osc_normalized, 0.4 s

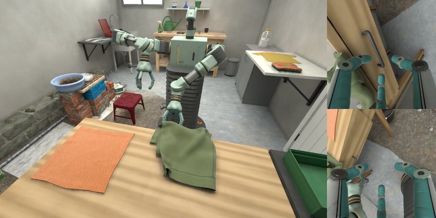R 534 -215 947, 40 0 -92, -92 0 -40, 69, tips 0 -43 146, 37 21 146, -37 21 146. L 691 4 797, 73 2 -68, -67 -17 -73, 55, tips 0 35 147, 31 -18 147, -31 -18 147. Base. Camera 1318 113 1358, -80 -20 -57, -25 97 1

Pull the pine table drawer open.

[0.080, -0.003, 0.009, 0.003, -0.025, 0.000, 0.02, 0.000, 0.000, 0.000, 0.000, 0.000, 0.000, 0.000, 0.000, 0.000, 0.133, -0.059, -0.062, 0.123, -0.054, -0.129, 0.23, 0.000, 0.000, 0.000, 0.000, 0.000, 0.000, 0.000, 0.000, 0.000, 0.000, 0.000, 0.000]
